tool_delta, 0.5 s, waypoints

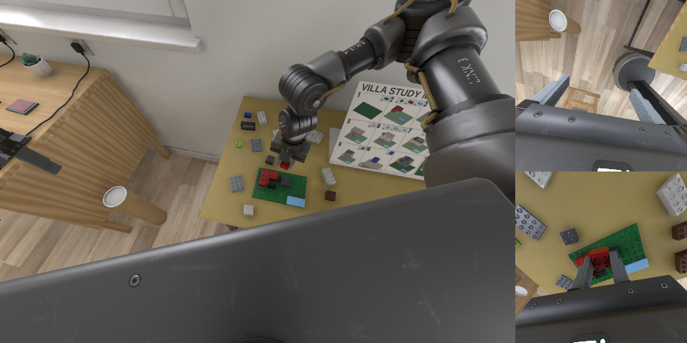R 98 536 312, 0 100 0, 90 0 -43, 31. L -466 308 176, 0 100 0, 99 0 -12, 110. Camera 629, 0 89 46, 100 0 0

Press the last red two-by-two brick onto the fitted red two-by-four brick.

R471472514501500475485 L500500500500500500500
